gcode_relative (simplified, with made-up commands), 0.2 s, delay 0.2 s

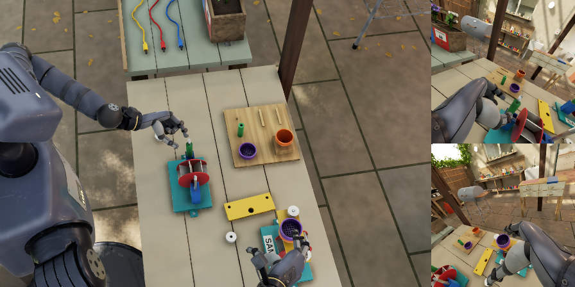R 500 -262 303, 7 76 -64, 100 -9 0, 96, tips 15 -12 123, 21 106 124, 4 106 125, -13 107 122, -28 104 102. L 436 186 145, 41 -70 -59, -87 -50 0, 18, tips 15 -23 125, 15 -70 126, 6 -43 73, -10 -41 65, -22 -39 57. Base. Camera 189 -553 1403, 23 46 -86, 91 -41 2

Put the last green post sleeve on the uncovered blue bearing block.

T2 G91 G1 X0.0 Y0.0 Z0.0 A0.0 B0.0 C0.0 S18.4
